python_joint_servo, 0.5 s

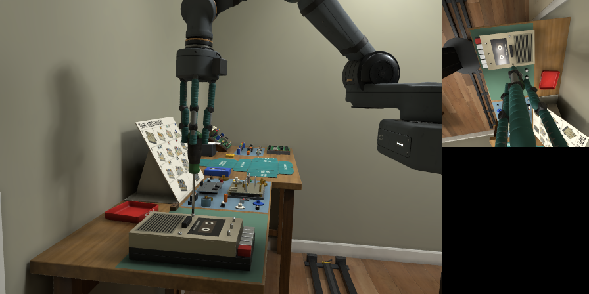R joints 43 -58 36 83 -16 71 -133, 582 15 257, 1 6 -100, 81 59 5, 39. Torso joints 840. Base. Camera 399 845 350, 14 -98 -13, -99 -15 3
arm.servo_j([0.758, -1.010, 0.622, 1.440, -0.273, 1.236, -2.323])
arm.gripper.move(0.039)
torso.move(0.840)
base.move(0.000, 0.000, 0.000)

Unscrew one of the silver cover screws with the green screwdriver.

arm.servo_j([0.754, -1.002, 0.629, 1.437, -0.273, 1.248, -2.539])
arm.gripper.move(0.014)
